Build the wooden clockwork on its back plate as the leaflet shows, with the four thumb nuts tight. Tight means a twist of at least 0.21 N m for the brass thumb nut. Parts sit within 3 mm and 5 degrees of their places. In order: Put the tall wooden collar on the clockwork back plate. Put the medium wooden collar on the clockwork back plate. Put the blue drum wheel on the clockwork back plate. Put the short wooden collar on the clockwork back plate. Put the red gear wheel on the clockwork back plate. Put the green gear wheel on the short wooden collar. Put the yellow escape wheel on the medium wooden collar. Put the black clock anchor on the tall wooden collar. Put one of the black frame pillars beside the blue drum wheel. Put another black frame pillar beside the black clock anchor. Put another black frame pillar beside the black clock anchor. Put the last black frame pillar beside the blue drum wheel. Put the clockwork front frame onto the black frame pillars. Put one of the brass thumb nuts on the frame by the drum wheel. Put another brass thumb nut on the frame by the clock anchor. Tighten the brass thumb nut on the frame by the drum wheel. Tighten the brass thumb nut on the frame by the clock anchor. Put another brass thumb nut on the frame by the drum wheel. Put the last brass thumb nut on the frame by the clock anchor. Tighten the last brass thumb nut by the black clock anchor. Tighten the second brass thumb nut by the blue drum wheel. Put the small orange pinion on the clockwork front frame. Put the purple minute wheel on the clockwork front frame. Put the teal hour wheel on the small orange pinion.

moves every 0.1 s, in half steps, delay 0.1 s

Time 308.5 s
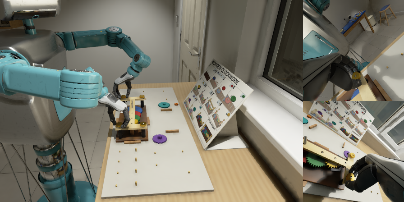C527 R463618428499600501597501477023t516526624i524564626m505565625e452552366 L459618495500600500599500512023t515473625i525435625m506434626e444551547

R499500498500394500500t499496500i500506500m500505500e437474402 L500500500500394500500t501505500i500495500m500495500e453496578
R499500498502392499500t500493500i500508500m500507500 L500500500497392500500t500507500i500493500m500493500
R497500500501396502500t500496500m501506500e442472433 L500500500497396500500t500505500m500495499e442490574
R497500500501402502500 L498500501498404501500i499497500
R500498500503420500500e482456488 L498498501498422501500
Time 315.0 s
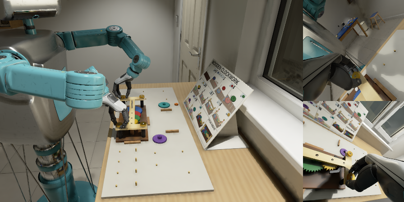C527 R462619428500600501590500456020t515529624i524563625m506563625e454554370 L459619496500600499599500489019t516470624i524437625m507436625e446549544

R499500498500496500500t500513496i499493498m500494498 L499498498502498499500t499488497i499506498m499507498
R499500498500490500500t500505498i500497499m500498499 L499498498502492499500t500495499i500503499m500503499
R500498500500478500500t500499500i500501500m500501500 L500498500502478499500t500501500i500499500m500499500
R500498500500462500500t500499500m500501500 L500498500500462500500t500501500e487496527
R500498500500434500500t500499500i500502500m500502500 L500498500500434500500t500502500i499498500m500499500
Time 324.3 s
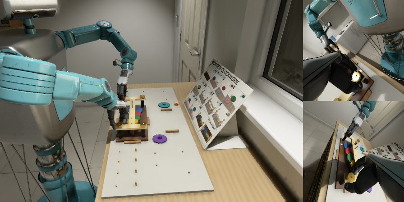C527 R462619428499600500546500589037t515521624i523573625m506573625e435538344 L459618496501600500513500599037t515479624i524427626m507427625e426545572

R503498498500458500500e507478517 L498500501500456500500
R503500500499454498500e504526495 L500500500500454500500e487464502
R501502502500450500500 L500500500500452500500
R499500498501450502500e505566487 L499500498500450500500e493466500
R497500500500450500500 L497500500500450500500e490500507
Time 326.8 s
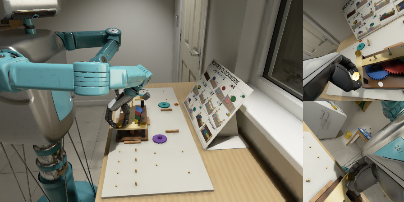C527 R462619428500600500403500477023t516527624i523565626m506565625e456550379 L459619496500600500417500445023t515474625i524436626m507435626e442553552

R500500500500512500500i500495500m500498500 L499500498500512500500t499500500i500501500m500506500e497486507
R500500500500524500500t500504499i500498499e496496484 L497500500500524500500t500497499i499504499m500502499
R500500500500544500500t500511498i499496498m500496498 L500500500500544500500t501491498i499507498m500504498
R500500500500570500500t501517496i499494498m500493497e485496452 L499502498501570502500t501485496i498510497m499506496
R500500500500588500500i499493498 L499500498500590500500t501484496i498510497m499507497
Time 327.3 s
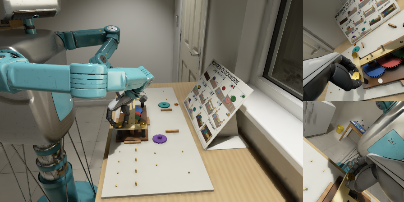C527 R462619428500600500401500511020t515529624i524563625m507564625e454549372 L459619496500600501403500476020t515472624i524437626m506437625e438549559

R500498500500596500500i499492498m499492497 L497500500500598500500e429478583
R500500500500598500500m499491497 L498500501500598500500
R500500500502598499500e458490424 L498500501500598500500e435472554
R502498499502592499500 L498500501498594501500
R502498499501582502500 L498500501500582503500
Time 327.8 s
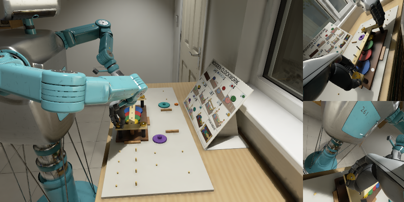C527 R462619428500600499440501580019t515529624i524562625m506564625e446549356 L459619496501600501416500555019t515471624i524437626m506437625e423544574

R502500499501574502500e466478460 L500500500500574503500e501438484
R500500500500562500500 L500500500500564500500e518424463
R500498500502548499500 L501500502499548498500e519438462
R502498499500540500500 L504500502500538500500e510480486
R502500499500536500500 L503500500502536499500
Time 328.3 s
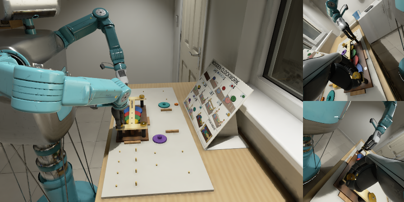C527 R462619428499600500495500600019t515529624i524562625m506564626e438543346 L458619496500600500460500592019t516471624i524437626m506437625e423529570

R500500500500536500500 L500500500500538500500e494558526
R499500498500538500500e494482499 L500500500500540500500e494570526
R499500498498544501500 L501500502500544500500t499485495e500566514
R497500500498548501500e491512487 L501500502500548500500e506558505
R497500500498550501500e488546477 L500500500500552500500e507532503
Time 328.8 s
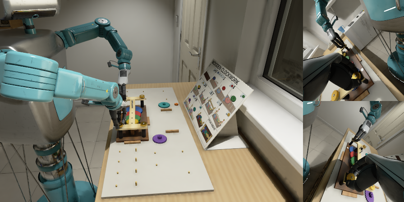C527 R462619428499600500531500595019t515529624i524562625m506564626e436537345 L459619496500600500497500600019t516471624i524437626m506437625e423542574

R500500497500560500500 L500500500502558499500
R500500497500572500500 L500500500502572499500
R502500499500584500500 L500500500500582500500
R503500498500592500500e536532536 L500500500500590500500e552510443
R503500498500598500500 L500500500502596499500
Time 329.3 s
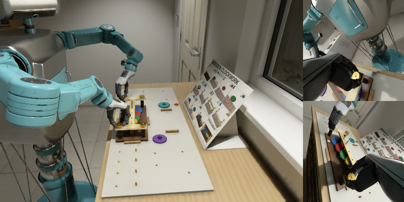C527 R462619429499600501587501549019t515529624i524562625m506564626e438550345 L459619496500600499565501576019t515471624i524437626m506437625e434550564

R502500499500600500500 L501500502502598499500
R502498499498598501500e560522590 L500498500502598499500e545498429
R502500499498598501500 L500498500502598499500
R499500498497590500500e542502590 L500498500502588499500e532482438
R499498498497554500500 L500500500502552499500
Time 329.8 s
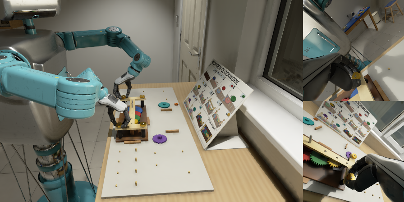C527 R462619428499600502593501463019t516529624i524562625m506563625e452556367 L459619496500600499600500497019t515471624i524437626m506437625e445550546

R499498498 L500500500502518499500
hold
R499498498500500500500
hold
hold
R499498498500496500500t501511497i499495498m500495497 L500498500500496500500t500490497i499507497m501504498
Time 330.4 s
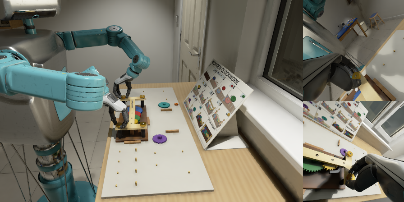C527 R462619429500600501589501455019t516529624i524562625m506563625e454555370 L459619496500600500599500489019t515471624i524437626m506437625e446549544

R499498498500490500500t500503499i500499499m500498499 L500498500500490500500t500497499i500502499m500501499
R499498498500478500500t500499500i500501500m500501500 L500498500499478498500t500501500i500499500m500499500
R499498498500460500500t500499500i500501500m500501500e486480466 L499496498499464498500t500501500i500498500
R500498500500432500500t499498500i500502500m500502500 L499496498500434500500t501502500i499498500m500498500e480496541
R500498500500406500500t499498500i500502500m500503500 L500500500500406500500t501502500i499498500m500497500
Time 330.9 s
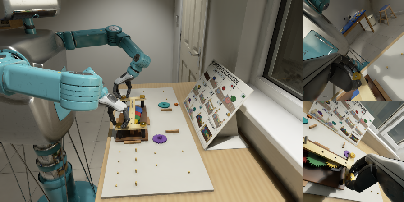C527 R462619428500600500599501485024t517526625i524564625m506565625e450552362 L459618496501600500598499520024t514474624i524435626m506436625e443549550

R499500498500392500500t499495500i500507500m500507500e437474398 L500500500500394500500t501506500i500493500m500493500e453498578
R499498498503390500500t499494500i500508500m500507500 L500500500497392500500t500507500i500492500m500493500
R497498500503392500500t499496500e440468430 L500500500497392500500t500504500e439490576
R498500501503396500500e462454464 L498500501498398501500t500501500i500498500
R501498502503416500500e485446493 L500500500498418501500m501499500
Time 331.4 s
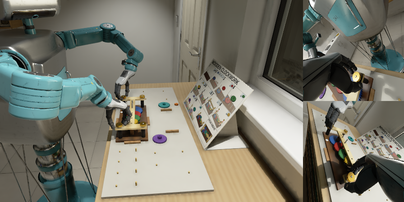C527 R462619428498600499567502574037t515521624i524573625m506572625e436543343 L459618496501600501537499593038t515480624i523427626m506428625e429547569

R503498500502440499500 L500500500497440500500
R502498499502452499500 L500500500499452498500
R502498499503456500500 L500500500500456500500
R503500500500456500500e508490511 L500500500500456500500e486470508
R503500500499454498500e503542490 L500500500500452500500
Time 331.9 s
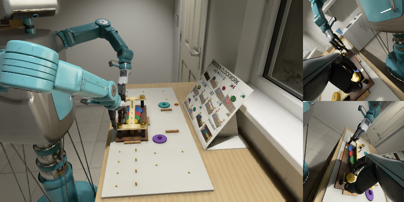C527 R462618428499600500529500596038t515520624i524573625m506573625e436532347 L459618496501600500494500600038t515480624i523427626m507427625e424543574

R500500500500450500500 L500500500500450500500
R499500498501448502500e506562491 L497500500500450500500e491476501
R498500501500448500500 L497500500498450501500e488514514
R500500500500444500500 L500500500498444501500
R501500502502436499500 L501500502500436500500
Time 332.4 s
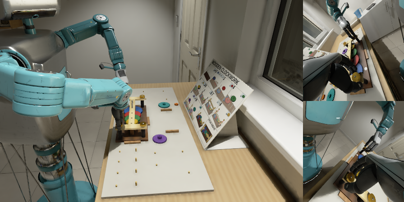C527 R462618428499600500482500598038t515520624i524573625m506573625e438545346 L458619496500600500450500586038t515480624i523427626m507427625e421537575

R500502500502432499500 L503500500502432499500
R500500500500422500500 L504498499500420497500
R500500500499406498500 L503498500499404498500e542534472
R500502500499394498500e547508579 L503500500499394498500
R501502502499392498500 L502500499499392498500
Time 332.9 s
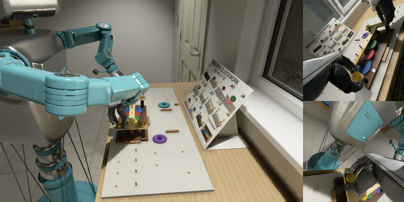C527 R462618428500600501419500559038t515520624i524573625m506573625e447551357 L459618496500600500404500528038t515480624i523427626m507427625e424548574

R503500500499392498500e536498588 L499500498500392500500e578526410
R500500500499392498500e527484586 L497500500501392502500e572512402
R500500500497420500500 L499500498503420500500e552496421
R502502499497462500500 L499502498503462500500
R502500499
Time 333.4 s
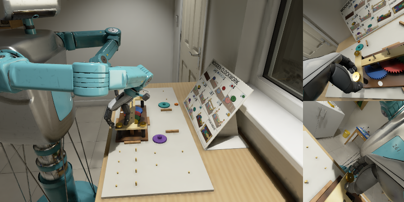C527 R462618429499600500403499478038t515520624i524573625m506573625e456550378 L459618495500600500416500446038t515480624i523427626m507427625e442553553

L498500501
Rt500502500m500499500 Li500502500m500501500
R500502500t500506500i500495500m500495500 Lt500495500i500506500m500505500
L500502500i500506500
R499502498t500505500i500495500m500495500 Li500506500m500505500
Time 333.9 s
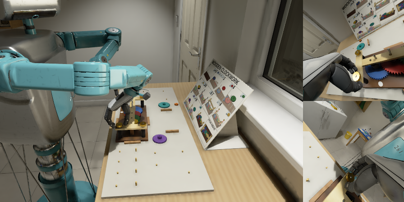C527 R462618428500600500403500476030t515525625i524569625m506569625e456550379 L459618496500600500417500444030t515476624i523432626m507431625e442553552

R500502500500502500500t500505500i500495500m500495500 L500502500500502500500t500496500i500506500m500505500
R500500500500504500500t500504500i500495500m500495500 L500502500500504500500i500506500m500505500
R500500500500506500500t500499500i500495500m500495500 L500502500500506500500t500496500i500502499m500506500
R500500500500514500500t500499500i500495500m500500499 L500500500500514500500t500496500m500500499
R500500500500528500500t500505499i499499500m500498499 L500500500500528500500t500497499i500505499m500502499
